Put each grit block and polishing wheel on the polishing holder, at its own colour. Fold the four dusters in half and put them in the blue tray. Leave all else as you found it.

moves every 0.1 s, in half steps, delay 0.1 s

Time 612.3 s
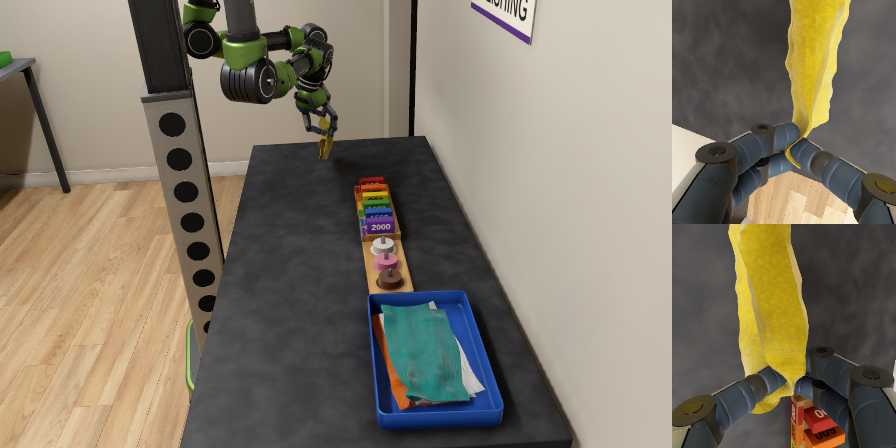C530 R485645639539592510591460514000t500495641i512507644m488509645e446583555 L481644683540592499409539487000t500513643i512503644m488501643e391577660

R499462438501490486500 L481462434501490486500
R503468434501490488500 L483468431501490488500
R505474432503490490500 L487472429501490490500
R507478430503490492500 L489478427501490492500
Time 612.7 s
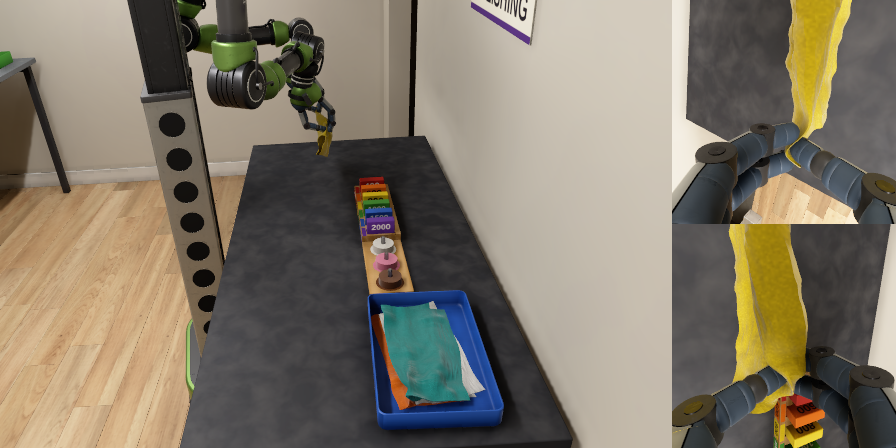C530 R485639629545588513586453519000t500495641i512507644m488509645e441581544 L478637673547588503413546482000t500513643i512503644m488501643e381573666

R509482428502488494500 L493482425500488494500
R513486427500488494500 L496486423500488496500
R515490427500488496500 L498490422500490496500
R517492427500490496500 L498492422500490496500
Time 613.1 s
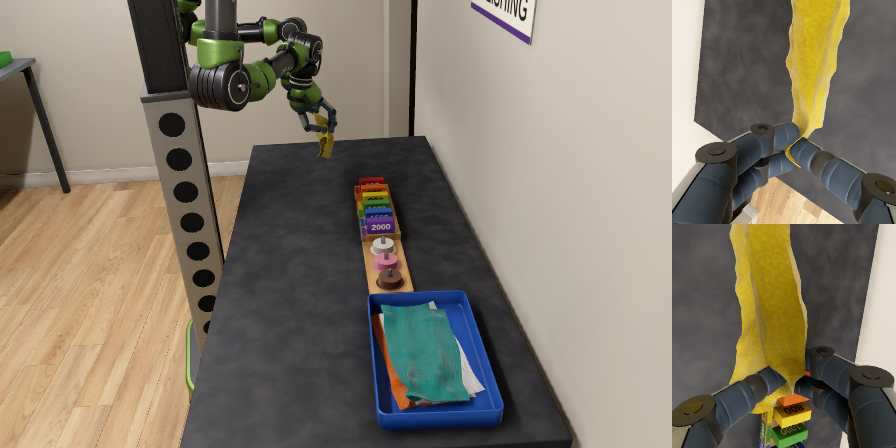C530 R487636617547587518583450524000t500495641i512507644m488509645e433578535 L477634661549587507416550477000t500513643i512503645m488501643e381573680

R517494427500490496500 L500494422500490498500
R517496427500490498500 L500494424500490498500
R515496427500490498500 L500494422498490498500
R515496427500490498500 L500496422498490498500
